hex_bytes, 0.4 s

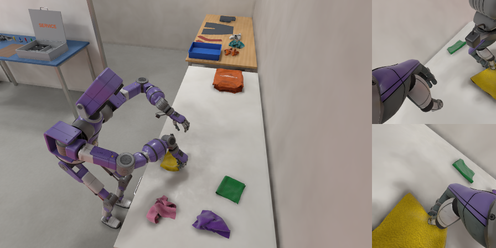R -18 1137 907, -17 98 5, 95 17 -27, 0, tips 14 35 125, 21 49 125, 7 52 126, -13 48 122. L -9 1013 1102, 25 97 -5, -87 25 43, 40, tips 15 -20 124, 21 -75 125, 4 -74 125, -12 -75 122. Base. Camera 1956, 1 66 75, 100 -2 0

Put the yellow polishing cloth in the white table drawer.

7F87C777B8217E5804FFF80080080080080080080080080080080080080080080081D7FD7FF944800800800800800800800800800800800800800800800
